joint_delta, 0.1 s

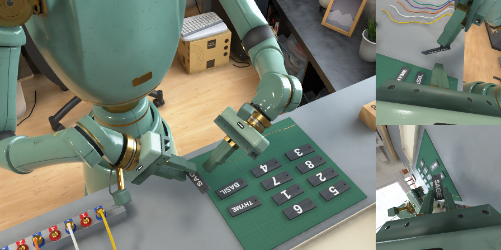R joints 20 28 -16 123 -147 86 46, 465 -107 88, 41 70 -59, -37 -46 -81, 24. L joints 44 15 -41 92 -128 86 -75, 472 -46 63, -6 -82 -57, -100 7 1, 0. Torso joints 307. Camera 840 -399 744, -53 42 -74, 62 78 0

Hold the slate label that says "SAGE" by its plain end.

R466481523533468517586476 L510499497472524509463500
